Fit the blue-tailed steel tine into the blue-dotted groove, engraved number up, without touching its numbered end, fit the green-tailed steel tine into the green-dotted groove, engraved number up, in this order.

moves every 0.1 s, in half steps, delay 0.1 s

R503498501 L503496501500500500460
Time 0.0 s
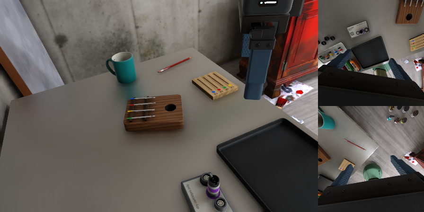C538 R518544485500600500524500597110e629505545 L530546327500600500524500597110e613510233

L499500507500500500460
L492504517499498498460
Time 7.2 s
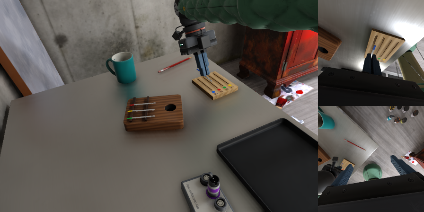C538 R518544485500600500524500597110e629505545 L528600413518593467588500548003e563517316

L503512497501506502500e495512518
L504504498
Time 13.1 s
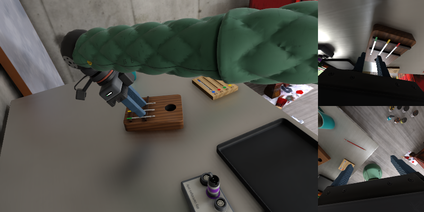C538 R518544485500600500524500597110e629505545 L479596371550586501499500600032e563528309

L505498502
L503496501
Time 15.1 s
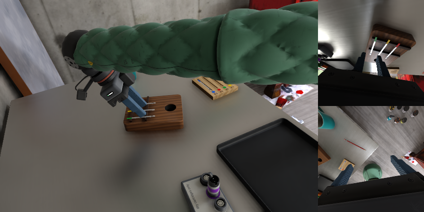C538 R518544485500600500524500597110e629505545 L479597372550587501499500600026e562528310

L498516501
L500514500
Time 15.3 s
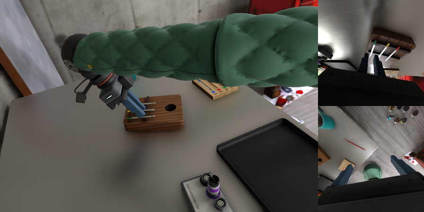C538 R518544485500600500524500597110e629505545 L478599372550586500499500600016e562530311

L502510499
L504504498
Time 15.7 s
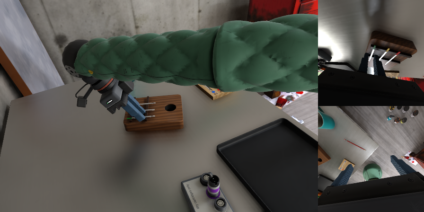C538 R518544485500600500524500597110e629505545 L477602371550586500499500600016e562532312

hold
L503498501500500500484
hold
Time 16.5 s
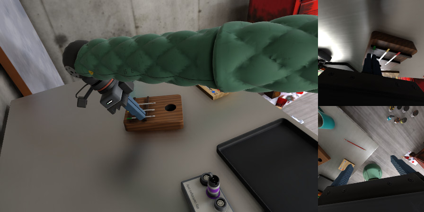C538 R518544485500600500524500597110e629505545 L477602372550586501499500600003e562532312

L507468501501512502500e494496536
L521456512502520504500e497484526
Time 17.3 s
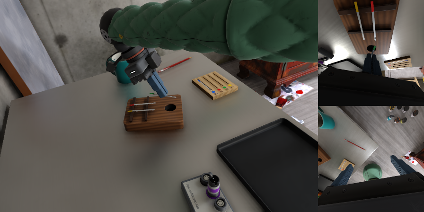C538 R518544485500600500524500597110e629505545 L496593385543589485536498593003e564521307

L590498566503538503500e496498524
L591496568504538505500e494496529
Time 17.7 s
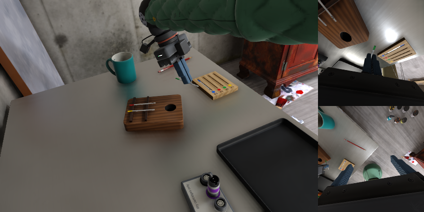C538 R518544485500600500524500597110e629505545 L514594399534591477560498580003e565517307

L589498569503538503500e492500544
L585502564504538505500e492502544
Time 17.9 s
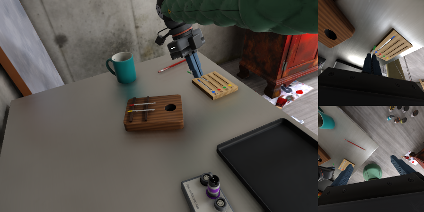C538 R518544485500600500524500597110e629505545 L524594406529592473570499571003e565515309

L577508557504536505500e492504544
L554524541503532503500
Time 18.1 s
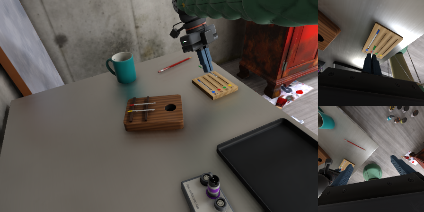C538 R518544485500600500524500597110e629505545 L532594413524593470580499561003e564514313

L533538524503528501500
L515540508501520502500
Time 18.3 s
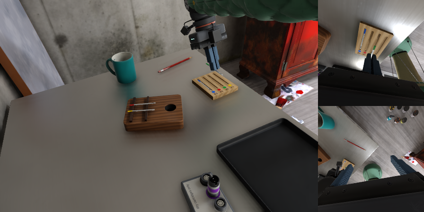C538 R518544485500600500524500597110e629505545 L537597417519593469586499551003e564514316

L504528500501512502500
L501516497501506502500
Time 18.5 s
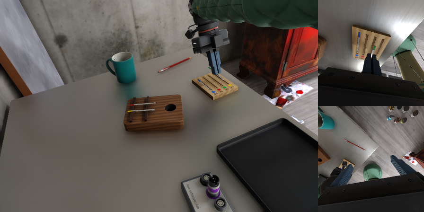C538 R518544485500600500524500597110e629505545 L538602418517593468589500545003e563516317

L501506497
L501500497
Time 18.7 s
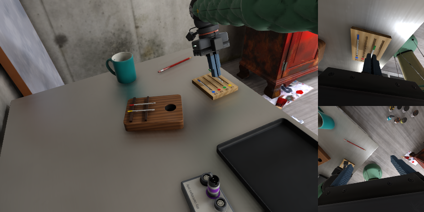C538 R518544485500600500524500597110e629505545 L538603418516593468590500544003e563517317

hold
hold
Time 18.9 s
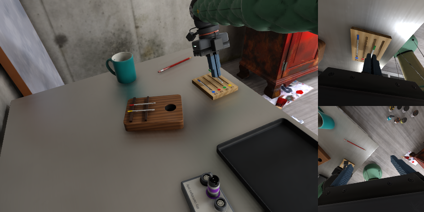C538 R518544485500600500524500597110e629505545 L538604418516593468590500544003e563518317

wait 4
L501498497
hold
hold
L501496497
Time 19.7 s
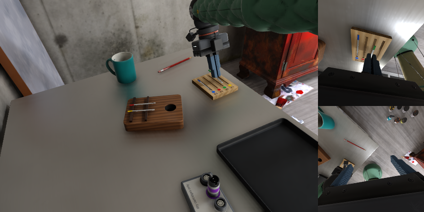C538 R518544485500600500524500597110e629505545 L538604417516593468590500544003e563518317

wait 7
L504504498501502502500
L504510498503504501500
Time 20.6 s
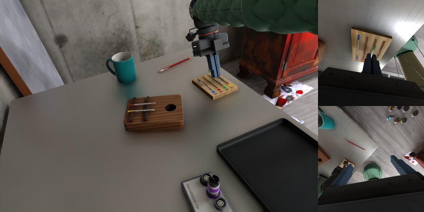C538 R518544485500600500524500597110e629505545 L537604417516593468590500544003e563518317

L503512497
L501508497
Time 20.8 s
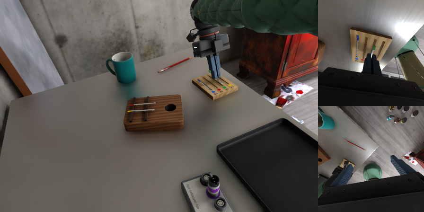C538 R518544485500600500524500597110e629505545 L538605417515594468590500543003e563518317

L502506499
L502504499
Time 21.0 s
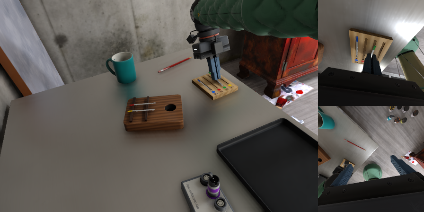C538 R518544485500600500524500597110e629505545 L538606417515594468591500542003e562519317

hold
hold
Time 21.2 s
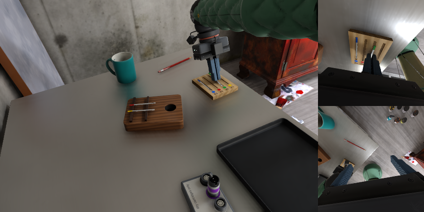C538 R518544485500600500524500597110e629505545 L538607417515594468591500542003e562520317

hold
L502498499500500500517
hold
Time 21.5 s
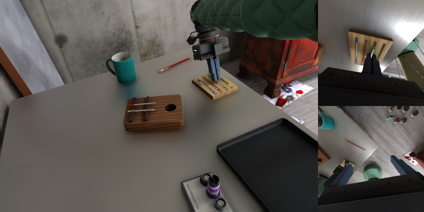C538 R518544485500600500524500597110e629505545 L538607417515594468591500542003e562520317

hold
hold
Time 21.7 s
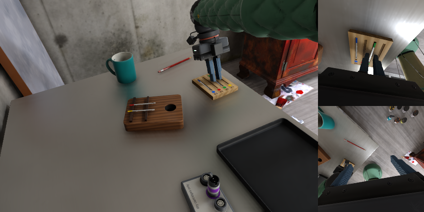C538 R518544485500600500524500597110e629505545 L538607417515594468591500542020e562520317

hold
hold
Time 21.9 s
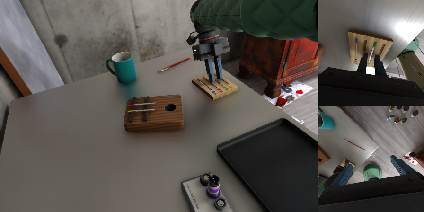C538 R518544485500600500524500597110e629505545 L538607417515594468591500542020e562520317

L501486497e498498514
L501472497500500500540
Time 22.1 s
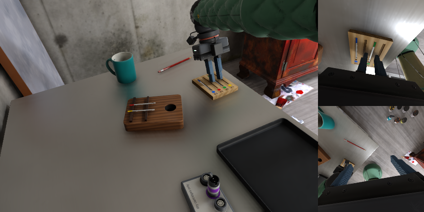C538 R518544485500600500524500597110e629505545 L538607417515594468591500542020e562520317

L502448499500500500540
L504432498500500500540
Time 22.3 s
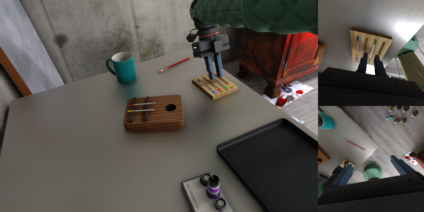C538 R518544485500600500524500597110e629505545 L538604417515594468591500542028e563518317

L502418499500500500540e505472506
L501416497500500500520e507468506
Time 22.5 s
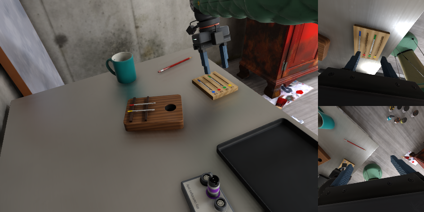C538 R518544485500600500524500597110e629505545 L538596417515594468591500542060e563515316

L501424497e504476509
L503440497e503482507
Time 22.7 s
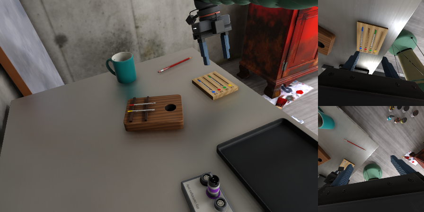C538 R518544485500600500524500597110e629505545 L538588417515594468591500542076e565510315

L501460497e501492511
L501474497
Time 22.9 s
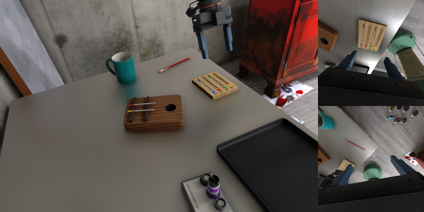C538 R518544485500600500524500597110e629505545 L538582417515594468591500542079e565507315

L502486499
L502490499
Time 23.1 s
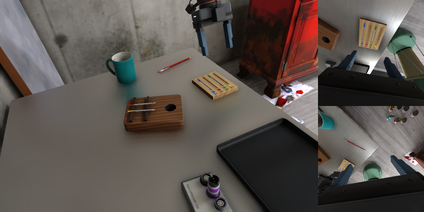C538 R518544485500600500524500597110e629505545 L538580417515594468591500542079e566506315

hold
hold
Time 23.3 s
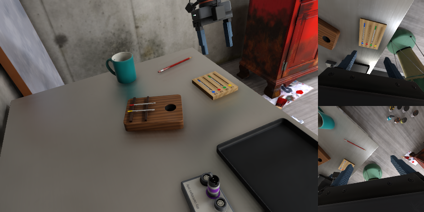C538 R518544485500600500524500597110e629505545 L538580417515594468591500542079e566505315

hold
hold
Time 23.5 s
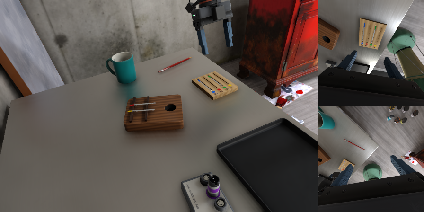C538 R518544485500600500524500597110e629505545 L538580417515594468591500542079e566505315

hold
hold
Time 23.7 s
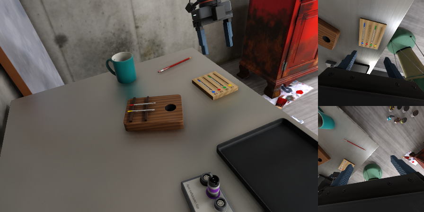C538 R518544485500600500524500597110e629505545 L538580417515594468591500542079e566505315

hold
hold
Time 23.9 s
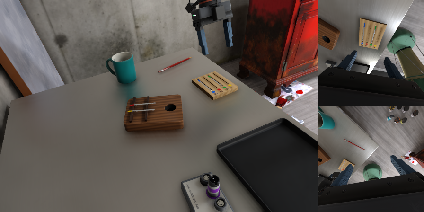C538 R518544485500600500524500597110e629505545 L538580417515594468591500542079e566505315

done
